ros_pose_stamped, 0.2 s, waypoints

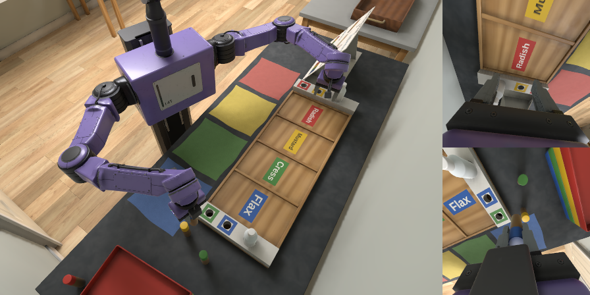R 566 -215 1011, -1 0 -100, 10 -99 0, 27. L 425 530 982, -11 23 -97, -90 -43 0, 68. Base. Camera 864 -283 1800, -47 30 -83, 56 83 -3
right_pose: {position: {x: 0.5657, y: -0.2154, z: 1.0113}, orientation: {x: 0.999, y: 0.051, z: -0.004, w: 0.001}}
right_gripper: {position: 0.0269}
left_pose: {position: {x: 0.4249, y: 0.5299, z: 0.9821}, orientation: {x: -0.837, y: 0.531, z: 0.110, w: 0.070}}
left_gripper: {position: 0.0676}
base: {forward: 0.0000, left: 0.0000, turn_left: 0.000}

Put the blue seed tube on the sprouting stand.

right_pose: {position: {x: 0.5858, y: -0.1684, z: 1.0100}, orientation: {x: 0.999, y: 0.051, z: 0.000, w: 0.000}}
right_gripper: {position: 0.0003}
left_pose: {position: {x: 0.4249, y: 0.5299, z: 0.9820}, orientation: {x: -0.837, y: 0.531, z: 0.110, w: 0.070}}
